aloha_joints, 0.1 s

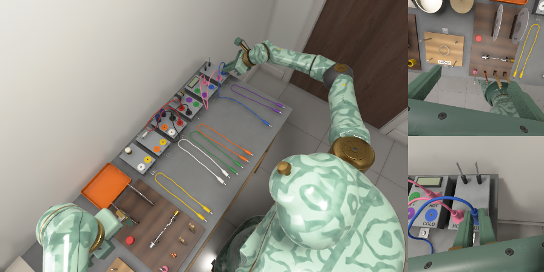R joints 92 64 -94 72 -85 40 -33, 675 -446 69, 65 24 -72, 36 -93 1, 10. L joints -5 125 37 111 163 -112 75, 416 329 314, 0 0 -100, 0 -100 0, 110. Torso joints 239. Base. Camera 215 219 974, 30 -34 -89, -74 -67 0
[-0.081, 2.182, 0.650, 1.933, 2.851, -1.955, 1.303, 1.00, 1.610, 1.109, -1.635, 1.250, -1.487, 0.695, -0.575, 0.09, 0.239, 0.000, 0.000, 0.000]

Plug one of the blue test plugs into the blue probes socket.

[-0.083, 2.184, 0.651, 1.932, 2.851, -1.954, 1.303, 1.00, 1.584, 1.101, -1.629, 1.237, -1.472, 0.674, -0.586, 0.00, 0.239, 0.000, 0.000, 0.000]
